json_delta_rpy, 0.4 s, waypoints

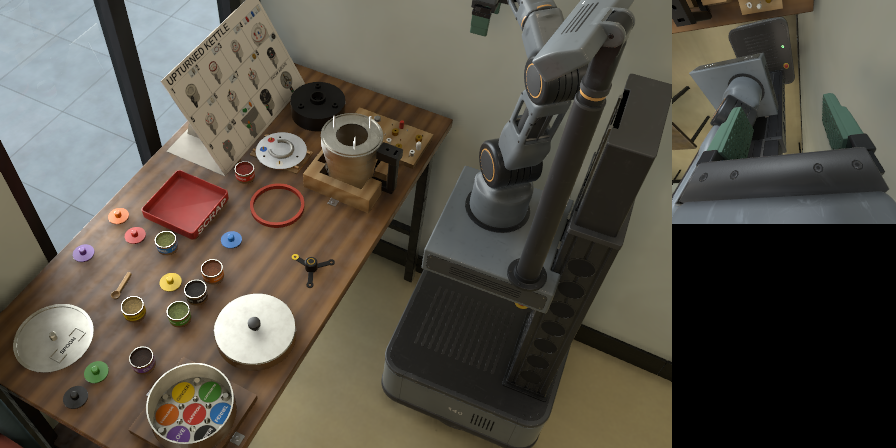R 217 -196 429, 0 0 -100, 0 -100 0, 81. Base. Camera -59 1211 1420, 26 -57 -78, -91 -42 0

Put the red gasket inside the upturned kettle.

{"arm": {"position": {"x": 88.4, "y": 112.0, "z": -40.0}, "rotation": {"roll": 0.1, "pitch": 0.0, "yaw": 0.0}, "grip": 0.30}, "base": {"forward": 0.2, "left": 0.0, "turn_left": 0.0}}
